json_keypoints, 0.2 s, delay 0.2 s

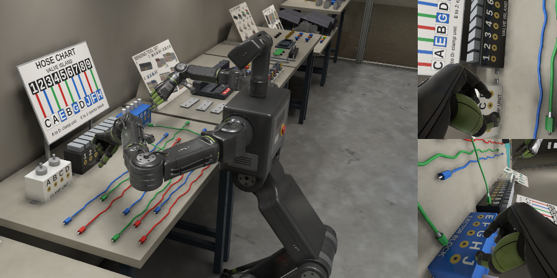R 609 -358 954, 63 24 -74, -28 96 7, 13, tips 15 27 125, 15 67 125, 6 43 74, -10 41 66, -22 39 59. L 503 254 981, 36 35 -87, -71 71 -1, 14, tips 15 -26 124, 15 -67 125, 7 -44 74, -10 -40 66, -21 -39 59. Base. Camera -368 1544 1804, 31 -85 -43, -93 -36 5
{"right": {"points": [533.8, -386.3, 1042.5, 613.8, -373.7, 952.3, 604.5, -341.7, 954.8], "thumb": [14.8, 26.7, 124.6], "index": [15.4, 67.1, 125.4], "middle": [5.9, 43.2, 73.8], "ring": [-9.9, 40.6, 65.6], "little": [-21.7, 38.5, 59.1]}, "left": {"points": [459.7, 212.3, 1084.7, 490.7, 266.2, 980.6, 514.9, 241.9, 981.0], "thumb": [15.1, -26.2, 123.9], "index": [15.5, -67.2, 125.3], "middle": [6.6, -43.9, 74.2], "ring": [-9.9, -40.3, 66.2], "little": [-21.2, -39.5, 59.4]}, "base": [0.0, 0.0, 0.000]}

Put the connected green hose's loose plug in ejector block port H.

{"right": {"points": [533.8, -381.8, 1014.4, 614.0, -372.2, 924.1, 606.1, -340.1, 926.6], "thumb": [14.8, 26.6, 124.6], "index": [15.2, 67.4, 125.3], "middle": [5.7, 43.1, 73.3], "ring": [-9.9, 40.5, 64.9], "little": [-21.3, 38.6, 58.5]}, "left": {"points": [460.6, 212.4, 1084.4, 491.6, 266.2, 980.3, 515.7, 242.1, 980.6], "thumb": [15.2, -26.0, 123.9], "index": [15.3, -66.6, 125.3], "middle": [6.5, -43.5, 73.5], "ring": [-10.0, -40.2, 66.4], "little": [-20.9, -39.5, 59.5]}, "base": [-0.1, 0.0, 0.000]}
